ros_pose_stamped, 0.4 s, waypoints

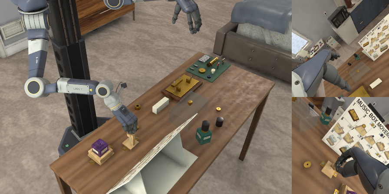R 558 -73 101, 0 0 -100, 96 29 0, 5, tips 16 36 124, 24 55 126, 7 57 125, -10 40 58, -21 40 53. L 534 257 512, 0 0 -100, -100 0 0, 96, tips 15 12 123, 21 -106 124, 4 -106 125, -13 -107 122, -28 -104 102. Base. Camera 1296 -602 1091, -57 49 -66, 65 76 0
right_pose: {position: {x: 0.5575, y: -0.0728, z: 0.1007}, orientation: {x: 0.595, y: 0.804, z: 0.001, w: 0.001}}
right_gripper: {position: 0.0050}
right_thumb: {thumb_x: 0.0156, thumb_y: 0.0362, thumb_z: 0.1243}
right_index: {index_x: 0.0240, index_y: 0.0551, index_z: 0.1256}
right_middle: {middle_x: 0.0066, middle_y: 0.0574, middle_z: 0.1254}
right_ring: {ring_x: -0.0096, ring_y: 0.0402, ring_z: 0.0579}
right_little: {little_x: -0.0213, little_y: 0.0403, little_z: 0.0526}
left_pose: {position: {x: 0.5341, y: 0.2570, z: 0.5121}, orientation: {x: 0.707, y: -0.707, z: -0.001, w: 0.001}}
left_gripper: {position: 0.0960}
left_thumb: {thumb_x: 0.0151, thumb_y: 0.0120, thumb_z: 0.1231}
left_index: {index_x: 0.0211, index_y: -0.1057, index_z: 0.1242}
left_middle: {middle_x: 0.0040, middle_y: -0.1062, middle_z: 0.1253}
left_ring: {ring_x: -0.0125, ring_y: -0.1069, ring_z: 0.1215}
left_little: {little_x: -0.0281, little_y: -0.1044, little_z: 0.1022}
base: {forward: 0.0000, left: 0.0000, turn_left: 0.000}

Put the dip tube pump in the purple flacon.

right_pose: {position: {x: 0.5575, y: -0.0728, z: 0.1507}, orientation: {x: 0.599, y: 0.801, z: 0.000, w: 0.003}}
right_gripper: {position: 0.0000}
right_thumb: {thumb_x: 0.0164, thumb_y: 0.0493, thumb_z: 0.1196}
right_index: {index_x: 0.0228, index_y: 0.0488, index_z: 0.1232}
right_middle: {middle_x: 0.0059, middle_y: 0.0518, middle_z: 0.1228}
right_ring: {ring_x: -0.0098, ring_y: 0.0404, ring_z: 0.0575}
right_little: {little_x: -0.0208, little_y: 0.0402, little_z: 0.0526}
left_pose: {position: {x: 0.5341, y: 0.2566, z: 0.5121}, orientation: {x: 0.707, y: -0.707, z: 0.000, w: 0.000}}
